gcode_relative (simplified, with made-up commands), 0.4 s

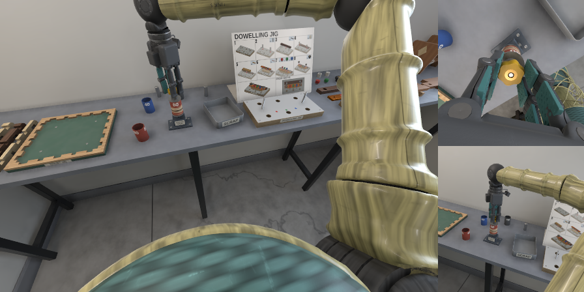R 698 1 165, 0 -1 -100, -81 -59 0, 34. Camera 127 -21 454, 65 -17 -74, -26 -97 0

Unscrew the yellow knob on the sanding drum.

G91 G1 X-0.4 Y0.8 Z0.0 A0.3 B-0.1 C45.6 S24.0
